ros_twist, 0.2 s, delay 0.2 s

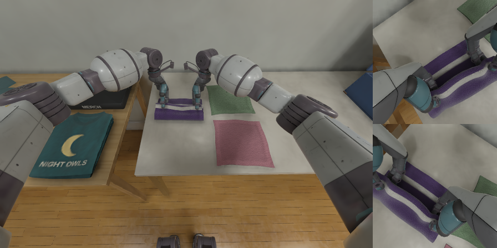R 727 -58 47, -74 4 -68, 68 7 -73, 14, tips 22 41 153, 30 76 155, 6 76 154. L 735 129 49, -73 -4 -68, -68 7 73, 14, tips 21 -41 153, 30 -75 155, 6 -75 155. Base. Head 0 54. Camera 192 0 624, 58 0 -81, 0 -100 0

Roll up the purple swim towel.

right_twist: {linear: {x: 0.000, y: -0.001, z: 0.006}, angular: {x: 0.00, y: 0.00, z: 0.00}}
right_gripper: {position: 0.026}
right_thumb: {thumb_x: 0.000, thumb_y: -0.009, thumb_z: -0.001}
right_index: {index_x: 0.000, index_y: 0.008, index_z: -0.001}
right_middle: {middle_x: 0.000, middle_y: 0.011, middle_z: -0.001}
left_twist: {linear: {x: 0.000, y: 0.000, z: 0.002}, angular: {x: 0.00, y: 0.00, z: 0.00}}
left_gripper: {position: 0.025}
left_thumb: {thumb_x: -0.001, thumb_y: 0.012, thumb_z: 0.000}
left_index: {index_x: 0.000, index_y: -0.008, index_z: 0.000}
left_middle: {middle_x: 0.000, middle_y: -0.009, middle_z: 0.001}
cmd_vel: {linear: {x: 0.000, y: 0.000}, angular: {z: 0.00}}
head: {pan: 0.00, tilt: 0.00}
